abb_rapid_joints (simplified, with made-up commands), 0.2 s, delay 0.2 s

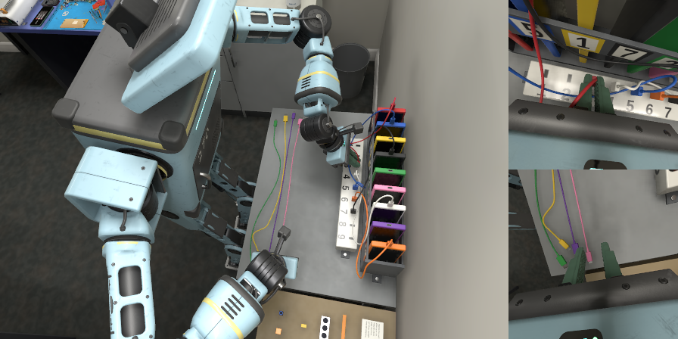R joints 88 74 -103 131 79 -55 -34, 305 -251 93, 0 34 -94, 100 0 0, 26. L joints 84 28 -102 109 29 -76 95, 484 93 66, 58 0 -81, 0 -100 0, 6. Torso joints 492. Base. Camera 425 -454 1025, -23 44 -87, 97 20 -16
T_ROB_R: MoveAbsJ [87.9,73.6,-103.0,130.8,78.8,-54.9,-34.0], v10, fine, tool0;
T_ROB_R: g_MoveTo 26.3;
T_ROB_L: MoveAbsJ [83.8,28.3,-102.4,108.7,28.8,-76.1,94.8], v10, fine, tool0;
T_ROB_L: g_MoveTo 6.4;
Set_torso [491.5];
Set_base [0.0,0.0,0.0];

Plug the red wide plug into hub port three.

T_ROB_R: MoveAbsJ [87.9,73.5,-102.9,130.8,78.9,-54.9,-34.1], v10, fine, tool0;
T_ROB_L: MoveAbsJ [82.7,28.2,-102.7,107.7,28.1,-75.2,94.8], v40, fine, tool0;
T_ROB_L: g_MoveTo 0.0;
Set_base [-0.1,-0.1,0.0];
